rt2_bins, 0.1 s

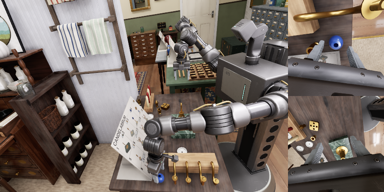R 340 -260 282, 0 0 -100, -91 42 0, 76. L 676 240 55, 0 0 -100, 62 78 0, 64. Base. Camera 728 692 780, -9 -85 -51, -97 19 -15

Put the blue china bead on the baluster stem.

0 128 128 128 128 128 128 79 128 128 121 128 128 128 108 128 128 128
